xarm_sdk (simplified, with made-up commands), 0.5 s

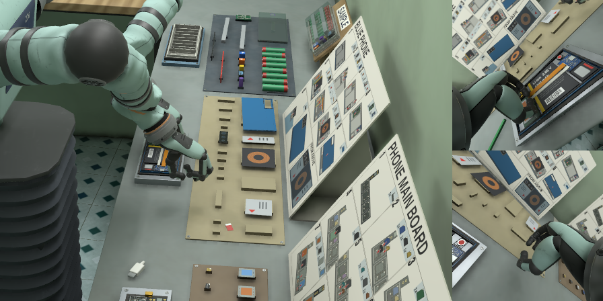R 455 -144 50, 0 0 -100, 100 -8 0, 6, tips 14 26 91, 15 53 91, 5 36 63. L 388 39 20, -4 -2 -100, -100 -3 4, 1, tips 15 -30 90, 15 -49 92, 5 -38 53. Base. Camera 530 -1356 853, -1 86 -52, 100 4 5
right.set_servo_cartesian([455.1, -144.4, 49.8, 179.7, 0.0, 85.2])
right.set_gripper_position(63)
right.move_thumb(14.3, 26.0, 90.8)
right.move_index(15.0, 52.5, 91.3)
right.move_middle(5.3, 36.5, 62.8)
left.set_servo_cartesian([387.9, 38.9, 19.6, 177.5, -1.0, -88.0])
left.set_gripper_position(10)
left.move_thumb(14.7, -29.8, 90.3)
left.move_index(15.2, -49.0, 91.8)
left.move_middle(5.3, -37.7, 52.6)
base.move(0.0, 0.0, 0.0)

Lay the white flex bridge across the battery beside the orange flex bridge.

right.set_servo_cartesian([476.5, -164.4, 52.2, 179.9, -0.2, 91.2])
right.set_gripper_position(60)
right.move_thumb(14.3, 26.5, 90.3)
right.move_index(14.8, 52.3, 90.5)
right.move_middle(5.3, 36.6, 63.1)
left.set_servo_cartesian([386.2, 36.4, 23.0, 177.5, -0.9, -88.0])
left.set_gripper_position(4)
left.move_thumb(14.9, -30.2, 90.4)
left.move_index(15.3, -49.1, 91.6)
left.move_middle(5.3, -37.2, 54.0)
